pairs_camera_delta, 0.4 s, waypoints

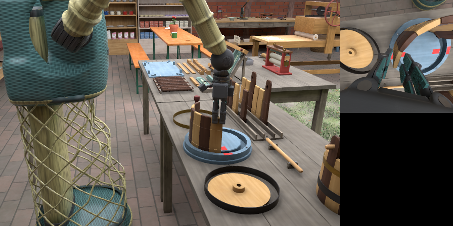R 194 18 1275, 0 93 36, 21 -35 91, 30. Base. Camera 666, 1 -93 -36

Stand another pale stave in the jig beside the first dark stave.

position x=+10 y=-39 z=+17 rotation rx=+0.0 ry=+0.0 rz=+0.1 | base forward=+0 left=+0 turn_left=+0.0
